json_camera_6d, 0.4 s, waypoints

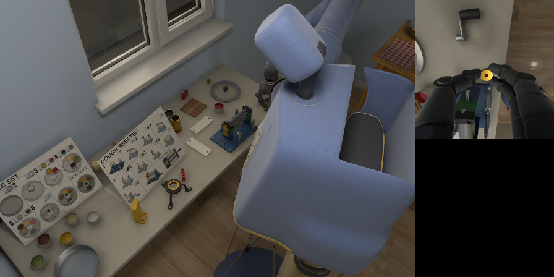R 321 -186 2005, -1 60 80, 72 56 -41, 13, tips 0 -18 177, 15 17 178, -15 18 178. Base. Camera 1523, 0 -64 -77
{"arm": {"position": [0.321, -0.186, 2.005], "rotation": [0.695, -0.573, 0.434, 0.719, 0.562, -0.409], "gripper": 0.013, "thumb": [0.000, -0.018, 0.177], "index": [0.015, 0.017, 0.178], "middle": [-0.015, 0.018, 0.178]}, "base": [0.000, 0.000, 0.000]}

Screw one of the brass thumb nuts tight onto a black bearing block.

{"arm": {"position": [0.280, -0.200, 1.970], "rotation": [0.322, -0.778, 0.539, 0.947, 0.272, -0.173], "gripper": 0.000, "thumb": [0.000, -0.009, 0.174], "index": [0.015, 0.010, 0.175], "middle": [-0.015, 0.011, 0.176]}, "base": [0.000, 0.000, 0.000]}
